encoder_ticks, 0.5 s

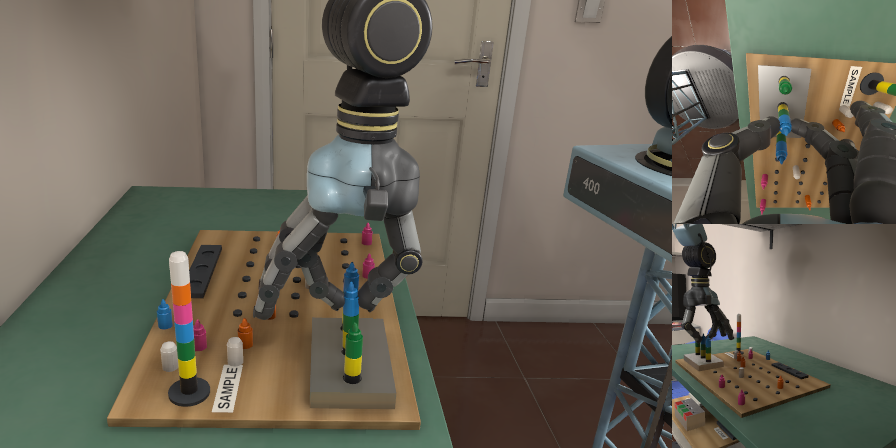R joints -9 21 -1 131 0 26 17, 536 61 111, 3 0 -100, 98 -18 3, 11, tips 0 -16 174, 30 95 176, 0 17 177, -30 95 176. Torso joints 506. Camera 679 599 425, -20 -90 -39, -98 21 3
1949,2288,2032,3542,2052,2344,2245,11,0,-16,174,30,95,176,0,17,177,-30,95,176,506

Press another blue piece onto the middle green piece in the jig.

1950,2289,2033,3541,2053,2347,2244,15,0,-20,174,30,95,176,0,20,177,-30,95,176,506
